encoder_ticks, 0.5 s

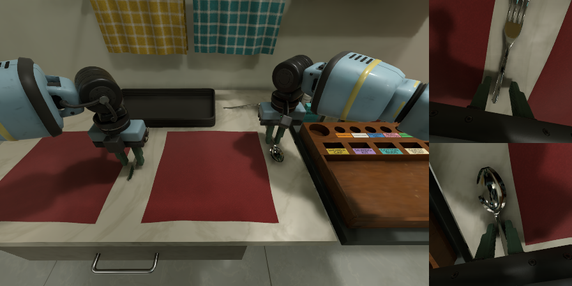R joints 126 25 -97 68 94 -85 43, 638 -180 813, 0 0 -100, 0 100 0, 18. L joints 132 42 -102 98 -85 83 55, 545 222 823, -1 0 -100, 1 -100 0, 33. Torso joints 304. Base. Head 0 45. Camera 227 0 1207, 71 0 -71, 0 -100 0
3478,2335,946,2827,3117,1078,2538,18,3548,2526,882,3160,1086,2988,2676,33,304,0,0,2048,2049,2559

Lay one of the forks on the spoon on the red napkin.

3478,2335,946,2828,3117,1077,2538,4,3526,2467,893,3015,1090,2993,2593,33,304,0,0,2048,2049,2559
